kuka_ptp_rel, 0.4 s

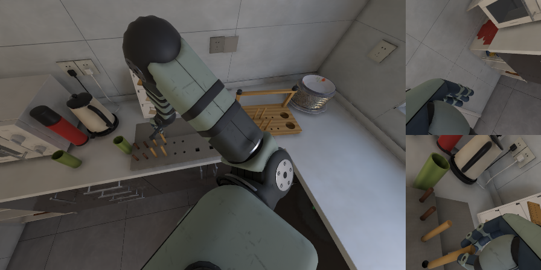R joints 134 -9 -8 116 -10 19 4, 518 -196 952, -1 0 -100, 100 2 -1, 5, tips 13 30 104, 20 49 105, 5 48 105, -8 35 49. L joints 157 -8 -58 121 -31 -10 6, 411 456 1154, 0 0 -100, -82 -58 -1, 81, tips 13 10 103, 18 -89 104, 3 -89 105, -11 -90 102. Torso joints 781. Base. Head -48 56. Camera 102 -52 1501, 37 -41 -83, -74 -67 0

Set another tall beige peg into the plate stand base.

R: PTP_REL {A1 4.64, A2 2.27, A3 -2.73, A4 3.26, A5 -0.42, A6 -1.89, A7 -0.35}
R: GRIP(0.0)
R: SET_thumb({thumb_x 0.9, thumb_y 1.3, thumb_z -0.8})
R: SET_index({index_x -0.4, index_y -1.2, index_z -0.2})
L: PTP_REL {A1 0.05, A2 -0.09, A3 0.00, A4 0.08, A5 0.00, A6 0.00, A7 0.00}
